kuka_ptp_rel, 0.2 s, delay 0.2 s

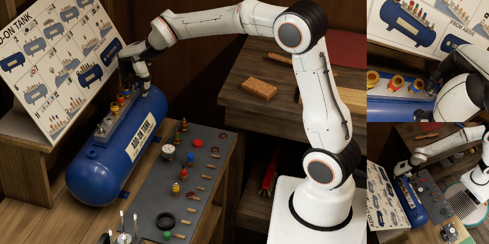R joints 24 16 99 -17 33 4, 666 -270 247, -1 0 -100, 86 -51 0, 26, tips 21 31 176, 23 95 177, 9 62 105, -14 57 93, -31 55 84. Torso joints 490. Base. Camera 188 1088 1263, 18 -76 -63, -97 -24 1

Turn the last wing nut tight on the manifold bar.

PTP_REL {A1 1.63, A2 0.08, A3 -0.23, A4 2.98, A5 0.07, A6 -4.51}
GRIP(31.3)
SET_index({index_x -0.5, index_y 3.3, index_z 0.3})
